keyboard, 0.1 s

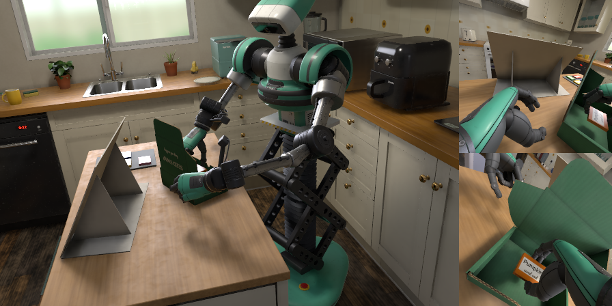R -165 576 1257, 0 100 -1, -77 0 -64, 45, tips 15 17 124, 23 78 125, 6 77 125, -10 43 56, -22 41 51. L -159 544 1040, -16 67 73, 99 13 10, 40, tips 15 -20 124, 24 -75 125, 6 -74 125, -10 -41 66, -22 -40 59. Base. Camera 1516, -3 39 92, 100 8 0

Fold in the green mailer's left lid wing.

R> a1 f17 s1 x15 L> a11 f2 w17 i1 q1
